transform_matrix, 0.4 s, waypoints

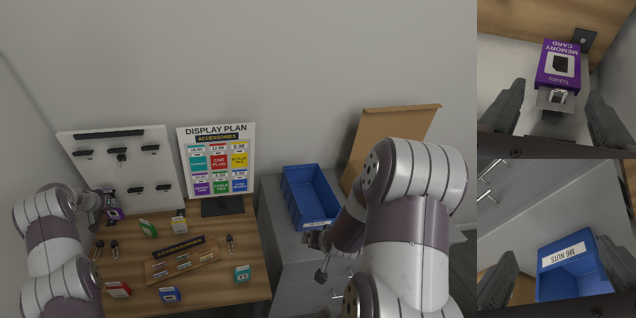R 338 -312 975, 43 -19 -88, 40 92 0, 94. L 648 421 884, 51 0 -86, 1 100 1, 71. Base. Camera 26 -11 1654, 73 -10 -68, -14 -99 0
right matrix: -0.810 0.403 0.426 0.338 0.355 0.915 -0.189 -0.312 -0.466 -0.002 -0.885 0.975; gripper: 0.094
left matrix: -0.859 0.009 0.512 0.648 0.012 1.000 0.003 0.421 -0.512 0.008 -0.859 0.884; gripper: 0.071
base: 0.000 0.000 0.000

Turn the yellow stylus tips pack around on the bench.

right matrix: -0.811 0.402 0.425 0.338 0.355 0.915 -0.189 -0.312 -0.465 -0.002 -0.885 0.975
left matrix: -0.813 -0.071 0.578 0.628 -0.055 0.997 0.045 0.410 -0.580 0.005 -0.815 0.916; gripper: 0.065
